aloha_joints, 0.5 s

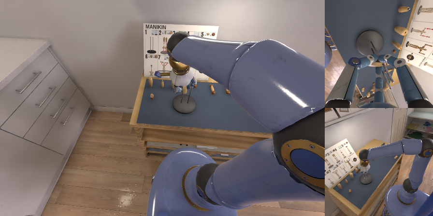R joints -36 -6 -9 115 -20 57 65, 432 105 158, 33 -14 -93, 80 -48 36, 15, tips 0 -12 147, 6 3 146, -24 14 148. Torso joints 369. Base. Camera 11 158 582, 57 5 -82, 9 -100 0
[-0.625, -0.099, -0.165, 2.015, -0.345, 1.001, 1.139, 0.10, 0.000, -0.012, 0.147, 0.006, 0.003, 0.146, -0.024, 0.014, 0.148, 0.369, 0.000, 0.000, 0.000]

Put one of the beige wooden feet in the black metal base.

[-0.611, -0.044, -0.150, 2.164, -0.412, 0.798, 1.240, 0.08, 0.000, -0.012, 0.147, 0.004, 0.005, 0.145, -0.021, 0.012, 0.147, 0.369, 0.000, 0.000, -0.001]
